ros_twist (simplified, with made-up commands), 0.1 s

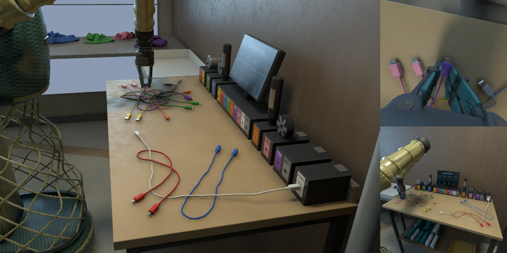R 576 146 18, 0 0 -100, 100 -2 0, 19. Base. Camera 564 -1401 523, 13 89 -43, 99 -13 2

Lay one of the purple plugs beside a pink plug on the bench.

twist: {linear: {x: -0.004, y: -0.001, z: 0.039}, angular: {x: 0.00, y: 0.00, z: 0.00}}
gripper: {position: 0.000}
cmd_vel: {linear: {x: 0.000, y: 0.000}, angular: {z: 0.00}}
